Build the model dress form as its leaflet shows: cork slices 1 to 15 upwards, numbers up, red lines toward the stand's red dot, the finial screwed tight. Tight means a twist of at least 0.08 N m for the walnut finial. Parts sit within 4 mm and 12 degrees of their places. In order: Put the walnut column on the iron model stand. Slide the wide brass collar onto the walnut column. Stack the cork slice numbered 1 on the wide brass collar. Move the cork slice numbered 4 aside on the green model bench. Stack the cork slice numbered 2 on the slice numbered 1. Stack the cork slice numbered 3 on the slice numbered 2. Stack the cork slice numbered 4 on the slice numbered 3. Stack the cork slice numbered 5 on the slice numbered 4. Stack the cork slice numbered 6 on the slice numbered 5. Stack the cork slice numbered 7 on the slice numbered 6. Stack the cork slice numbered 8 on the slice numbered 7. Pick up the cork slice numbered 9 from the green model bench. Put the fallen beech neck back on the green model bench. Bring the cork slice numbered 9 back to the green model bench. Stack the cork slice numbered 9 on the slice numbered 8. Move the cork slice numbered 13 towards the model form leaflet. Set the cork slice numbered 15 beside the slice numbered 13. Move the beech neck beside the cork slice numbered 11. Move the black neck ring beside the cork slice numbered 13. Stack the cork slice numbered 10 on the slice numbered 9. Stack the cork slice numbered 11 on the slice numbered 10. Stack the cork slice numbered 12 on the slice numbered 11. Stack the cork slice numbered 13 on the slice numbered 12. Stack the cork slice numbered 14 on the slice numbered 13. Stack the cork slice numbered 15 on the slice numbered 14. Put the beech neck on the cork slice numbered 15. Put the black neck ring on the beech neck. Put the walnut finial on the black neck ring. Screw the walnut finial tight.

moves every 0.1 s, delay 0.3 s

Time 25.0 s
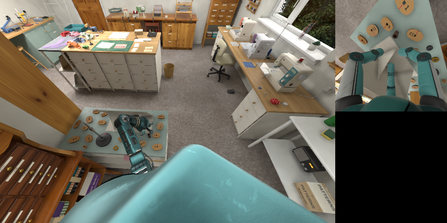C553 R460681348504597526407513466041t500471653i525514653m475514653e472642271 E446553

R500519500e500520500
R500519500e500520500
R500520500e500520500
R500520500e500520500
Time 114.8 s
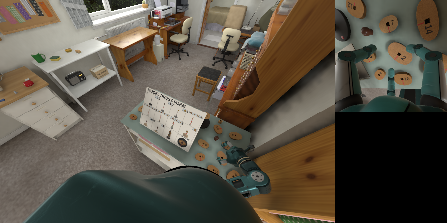C552 R587674303499591540502540409078t500453652i541524652m459524652e527648248 E532552

R500511502
R500507502
R500504501
hold
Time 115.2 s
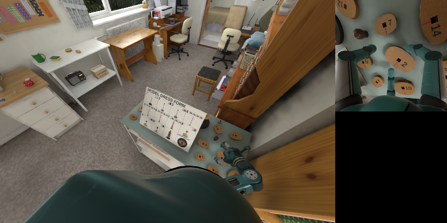C552 R587682306499591540501540409078t500453652i541524652m459524652e525649248 E532552

Rm500500501
Rt500503501i498499501m502499501
Rt500508500i493496500m507496500
Rt500512500i490494500m510494500
Rt500504500i494496500m507496500
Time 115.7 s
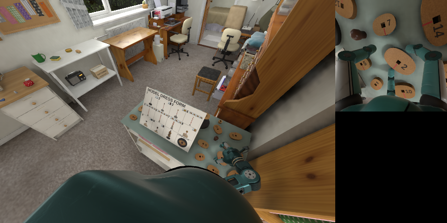C552 R587683306500591541501541409078t500453652i541523652m459524652e525649248 E532552

Rt500502499i496498499m503498499
Rt500501499i496497499m504498499
hold
hold
hold
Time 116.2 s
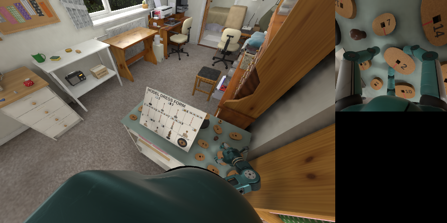C552 R587684306499591540501540409063t500463652i535520652m464521652e525649248 E532552

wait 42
R500497501
R500492501
R500486500
R500483500
R500482500
R500483500
